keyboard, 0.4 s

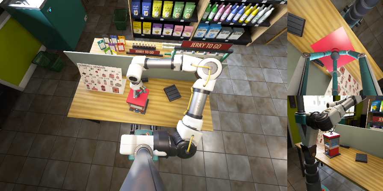R -50 795 326, 0 100 0, -97 0 -24, 28, tips 0 -21 199, 18 10 199, -18 10 199. Base. Camera 1125, 0 93 36, 100 0 0

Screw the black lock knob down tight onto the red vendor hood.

> z5 thumb 0 -6 1 index 8 3 2 middle -8 5 2
